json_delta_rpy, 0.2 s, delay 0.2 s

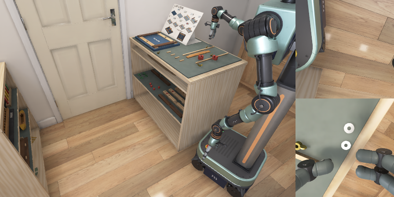R 602 -466 869, 0 1 -100, 25 -97 -1, 26, tips 0 -22 130, 12 21 131, -12 21 131. L 80 285 429, 0 6 -100, 3 100 6, 126, tips 0 75 145, 12 -74 147, -12 -74 147. Base. Camera -137 1115 1480, 55 -56 -62, -71 -70 0

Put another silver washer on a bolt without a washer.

{"right": {"position": {"x": -0.3, "y": -0.3, "z": -24.0}, "rotation": {"roll": -0.1, "pitch": -0.1, "yaw": 0.0}}, "base": {"forward": 0.0, "left": -0.3, "turn_left": 0.0}}
